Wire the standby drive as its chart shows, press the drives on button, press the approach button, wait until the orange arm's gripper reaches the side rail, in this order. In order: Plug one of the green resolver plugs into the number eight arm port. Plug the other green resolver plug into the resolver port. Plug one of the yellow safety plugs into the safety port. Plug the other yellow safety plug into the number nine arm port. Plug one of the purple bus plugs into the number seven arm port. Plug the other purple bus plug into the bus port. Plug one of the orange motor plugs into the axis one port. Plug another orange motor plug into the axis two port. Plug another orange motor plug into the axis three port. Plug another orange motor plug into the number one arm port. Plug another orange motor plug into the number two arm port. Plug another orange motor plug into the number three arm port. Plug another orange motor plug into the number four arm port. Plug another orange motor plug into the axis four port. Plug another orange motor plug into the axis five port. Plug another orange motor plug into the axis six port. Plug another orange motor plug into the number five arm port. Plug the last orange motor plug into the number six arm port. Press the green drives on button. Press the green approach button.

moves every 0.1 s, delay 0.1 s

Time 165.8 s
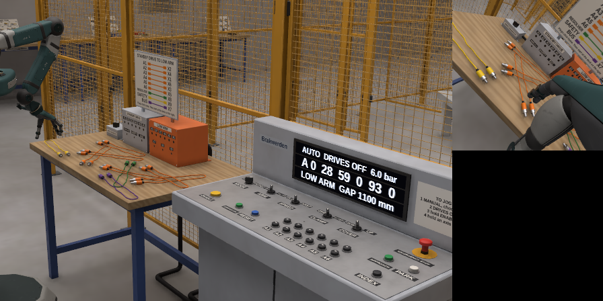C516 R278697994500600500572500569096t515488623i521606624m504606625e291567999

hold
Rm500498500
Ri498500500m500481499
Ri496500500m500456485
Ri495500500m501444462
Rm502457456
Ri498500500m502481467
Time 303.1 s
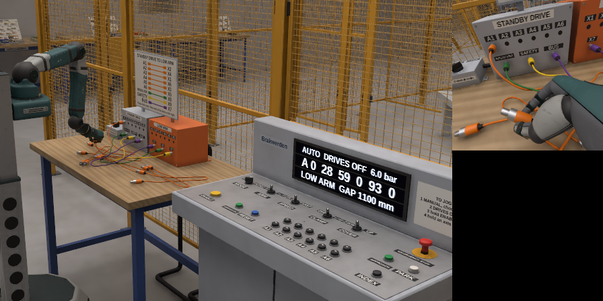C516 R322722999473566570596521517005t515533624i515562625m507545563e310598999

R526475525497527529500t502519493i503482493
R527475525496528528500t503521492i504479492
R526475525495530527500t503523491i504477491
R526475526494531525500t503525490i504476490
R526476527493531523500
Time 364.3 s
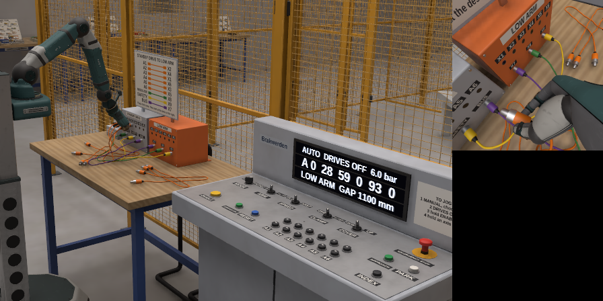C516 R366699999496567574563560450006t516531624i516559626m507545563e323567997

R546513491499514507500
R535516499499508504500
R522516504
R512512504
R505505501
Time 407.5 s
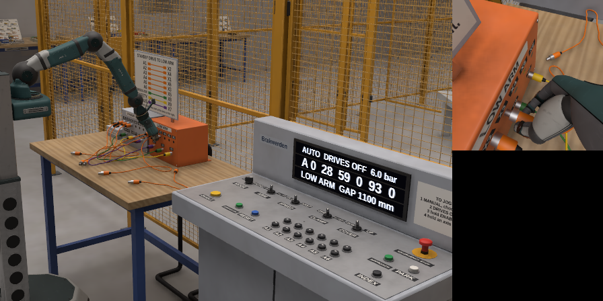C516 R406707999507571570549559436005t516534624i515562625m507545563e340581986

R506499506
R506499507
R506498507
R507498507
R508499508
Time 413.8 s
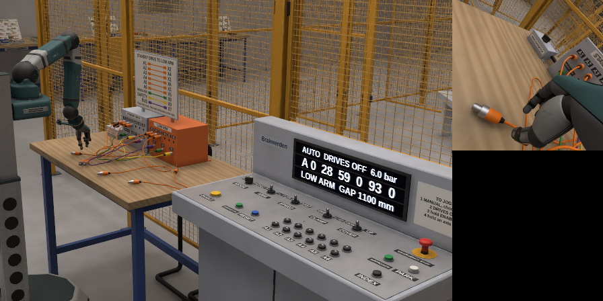C516 R309726999501600499540500592017t515524625i515569626m507543574e303585999

R499500501500500500500
R494503502500498500500
R483507504500496500500
R477512506501495501500
R480516505501496501500
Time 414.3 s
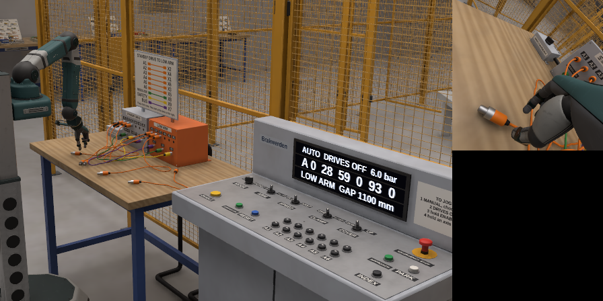C516 R306727999501600500537500593017t515524625i515569626m507543574e300587999

R486517503
R492515501500499501500
R496511500
hold
hold
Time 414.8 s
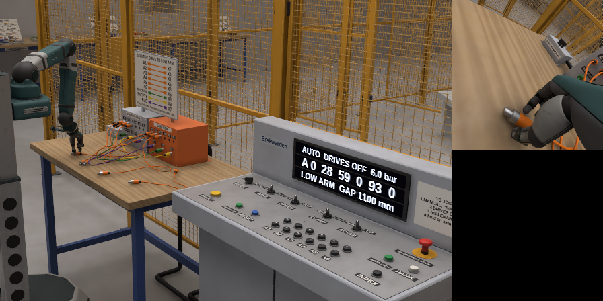C516 R299735999499600500533500594017t515524625i515569626m507543574e297595999

hold
hold
Rt501506500i500494500
R500501501
Rt500506500i500494500
Rt500505500i500493500
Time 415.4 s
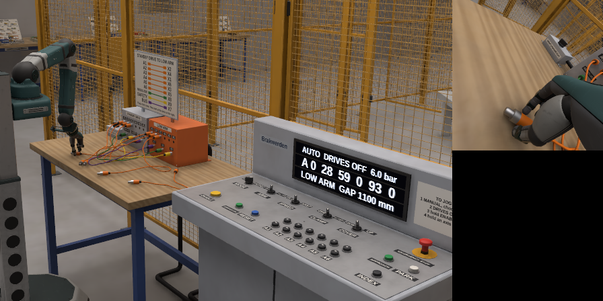C516 R299736999499600500533500594011t515528625i515565626m507543574e296595999

Rt500505500i501493500
R500500499501502501500t500503499i500496499
R501500500503510506500t500507498i501493497m500500498
R503501501506519512500t501511496i502490495m500500497
R505501501509524515500i502490496
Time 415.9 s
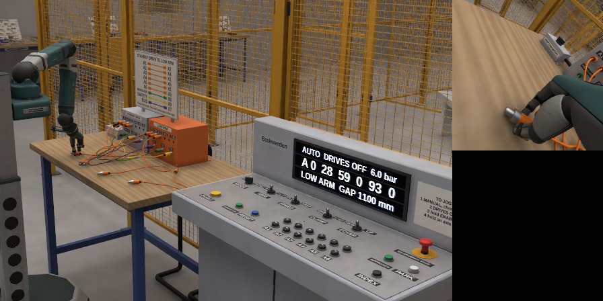C516 R299736999495600502539500592007t515530625i515562626m507543574e297596999

R505501500510524515500t501512497i502489497m500500497
R504501500512523514500m500500497
R504501499514522514500t501511497m500500497
R504502498516521513500m500500497
R504503498518520513500
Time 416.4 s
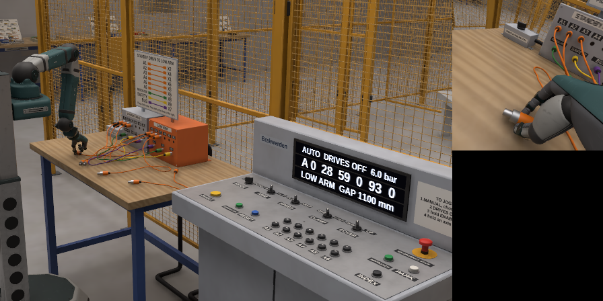C516 R300736999475592529575499566006t515532624i516561626m507543569e300602999

R503503498520518513500t502511497m500500497
R502503497520516511500
R502502497513509507500m500500497
R501501499505503502500
hold
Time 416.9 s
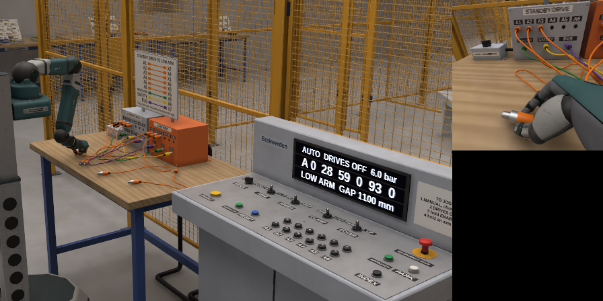C516 R302736999471571564591500541005t515532624i516561626m507544565e303617999

Rt502507498i501492498m500501499
Rt501506498i500494498m500501500
R500491500t502510497i501490497
R500480500t502512497i501488496
R497467505500499501500m500500499
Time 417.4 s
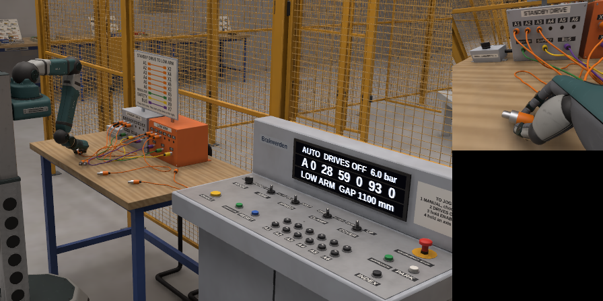C516 R302735999471571565591500541006t515532624i515561626m507544564e303616999

R494458511499498502500i502488496
R490452518499497502500t502513496i502486496
R487449523499496502500
R486447525498496503500t502516495i503484495
R485447526498496503500t502518494i503481493
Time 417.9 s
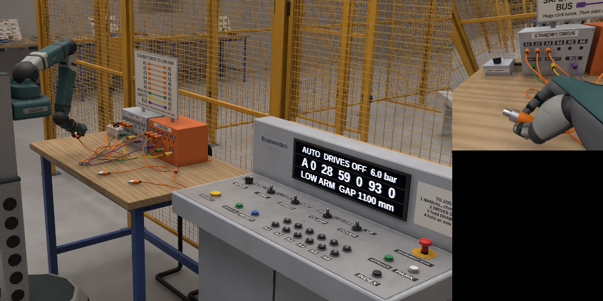C516 R298712999467571562589503545006t516532624i515561626m507544563e297590999

R484447526498496502500t502521493i504479492
R484446527498496502500t502523491i504477490
R485446527498496503500t503525490i505475489
R486448525497497503500m500501500
R499450515496501504500
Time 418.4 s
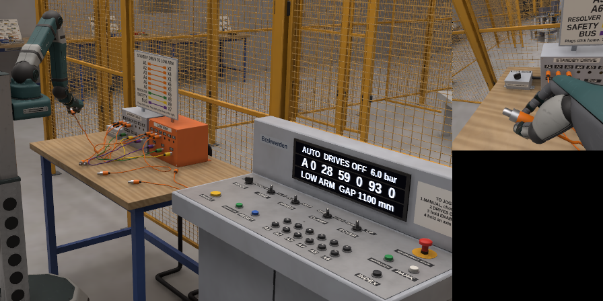C516 R290683999459571557586509551005t516533624i515560625m507544563e285558999

R514456503495507506500
R532472487494513508500
R544488474494517508500
R550496468494519508500
R552499466494520508500
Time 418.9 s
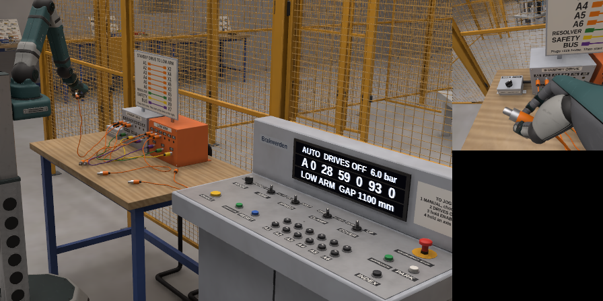C516 R300664999460572557591524534005t516533624i515561625m507545563e284542993

R553499465494520508500
R554499465494520508500
R554499465495521508500
R554499465495521508500
R555502465496521508500
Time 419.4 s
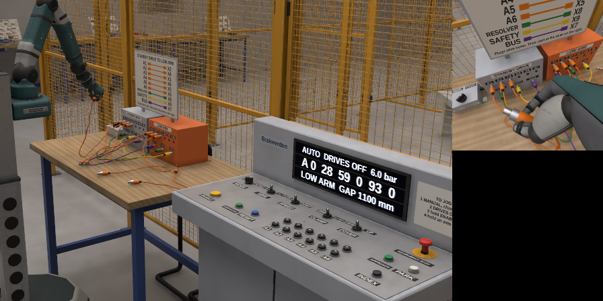C516 R327663999471572563592540496005t516533624i515561625m507545563e291539983

R555506465496521508500
R554515467497520507500t501525490
R552524470497518506500
R551529472497517506500
R551531472498517506500
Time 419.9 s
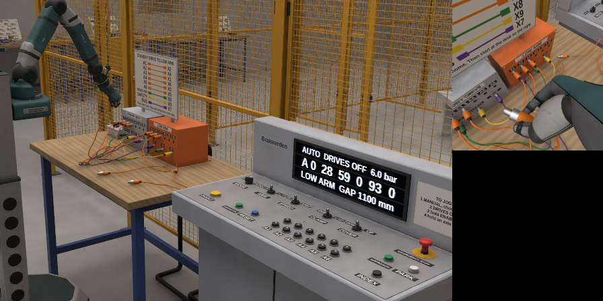C516 R355668999485573566577551461005t516533624i515561625m507545563e303542980

R550533472498516506500
R549533473498515506500
R549533473499515505500
R549533473499515505500
R549533474499514506500
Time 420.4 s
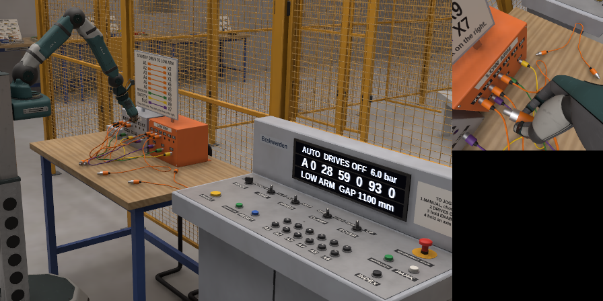C516 R381685999496574567555557440005t516533624i515561625m507545563e323556982

R548533476499513505500
R543533483499510504500
R536531493500506503500
R526526501500503501500
R517519505
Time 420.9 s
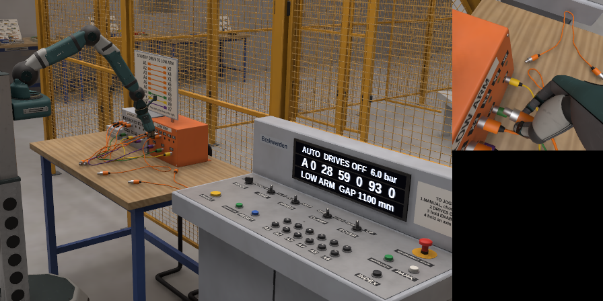C516 R404702999502576565536561429005t516533624i515561625m507545563e340576980

R509511504
hold
hold
hold
R504500502498494501500
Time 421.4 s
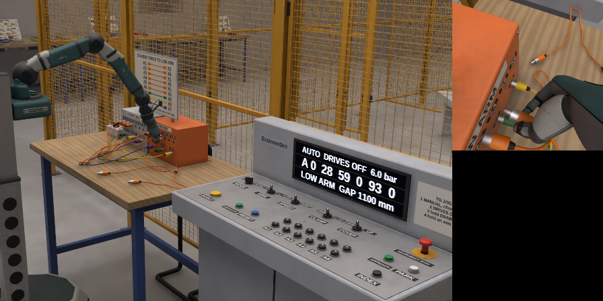C516 R409707999502575566536561429005t516533624i515561625m507545563e343583981

R507499504496490502500
R505500503497493502500
hold
hold
hold
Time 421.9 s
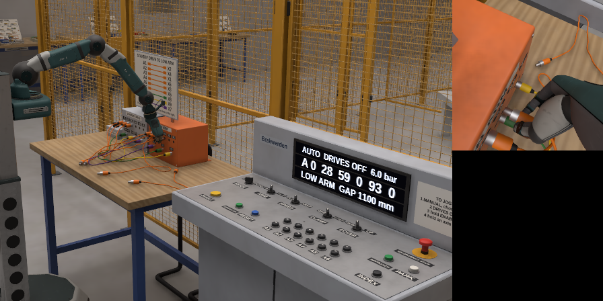C516 R411707999494578563541559431005t516533624i515561625m507545563e343585981

R501499501500499500500
R503499502499498500500
R504500503
R505500503
R503500502500500500500
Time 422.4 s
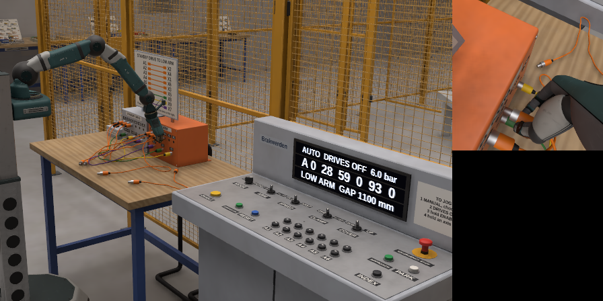C516 R412707999493578562542559431005t516533624i515561625m507545563e344586982

hold
hold
R502500502
R504499504t503533484i507466482
R505499505t503535483i507464480
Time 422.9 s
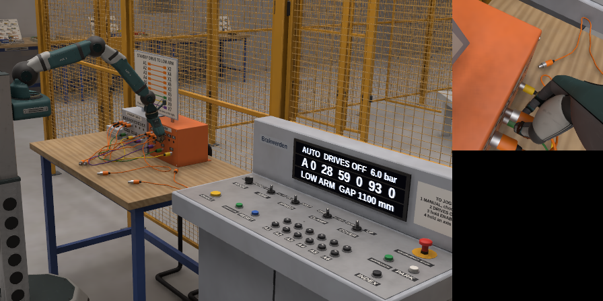C516 R412707999493578562542559431005t515533624i515561625m507545563e344587982

R506499506500500500500t504535483
R506499506
R507498506
R508498507
R508498508
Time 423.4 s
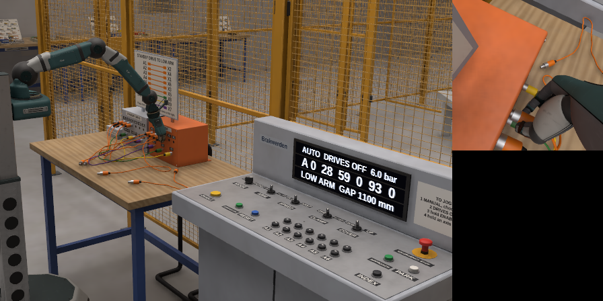C516 R414707999492578562541559431004t513534624i516561626m507545563e344589983

R507498507
Rt507533484i508462479
R503499503
R500499501i508463480
R498499499
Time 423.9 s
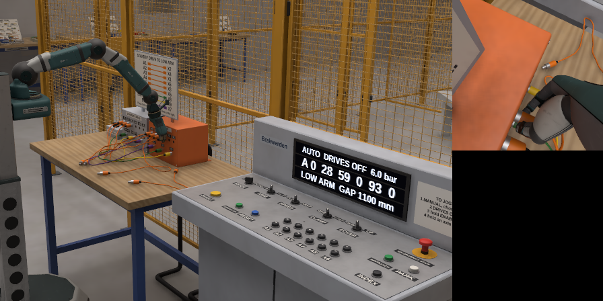C516 R415707999492578562541559431004t513535623i515561626m507545563e344589983

R498500498
R498500498
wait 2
R499500499t502518493i503480492
R500500500t500501500i500499500
Rt500498500i500502500
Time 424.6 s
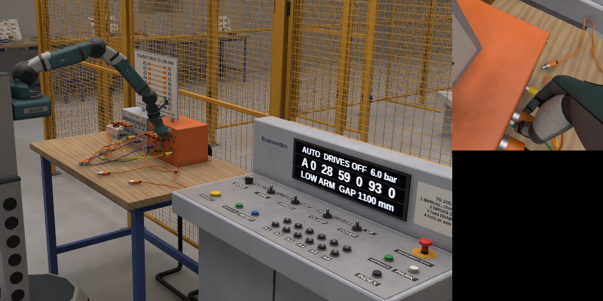C516 R414707999493578562542559431004t515534624i515561626m507545563e344588983

R500499499t500496500i500504500
R499495495500501500500t500492500i500507500m500500502
R498490490t501492500i500507499m500498506
R494483484500501499500t501495500i500504499m500499504
R488479480500501498500i500501500m499499508
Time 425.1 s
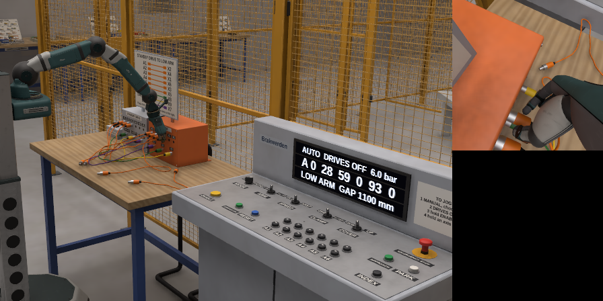C516 R414705999494578562541559431016t515526624i515568626m507545565e344586981

R475482479501498495500
R461489481501494492500t500501500m499500506
R451501485501491491500i500499500m500500502
R447512489500489490500m500500502
R446518492500489490500
